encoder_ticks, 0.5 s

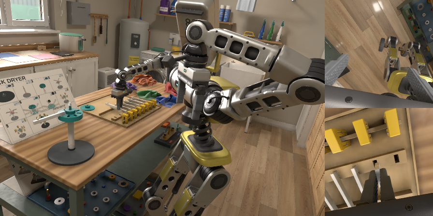R joints 83 101 -101 114 -96 74 -119, 285 -473 71, 0 0 -100, 73 68 0, 7. L joints 26 124 21 130 -33 101 -136, 198 277 388, 0 0 -100, 0 -100 0, 110. Torso joints 408. Base. Camera 478 857 631, -31 -88 -37, -95 29 11
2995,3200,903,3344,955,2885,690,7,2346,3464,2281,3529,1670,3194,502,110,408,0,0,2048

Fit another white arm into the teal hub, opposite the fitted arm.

3063,3094,968,3390,994,3016,1057,0,2347,3461,2279,3533,1667,3192,503,110,410,0,0,2048
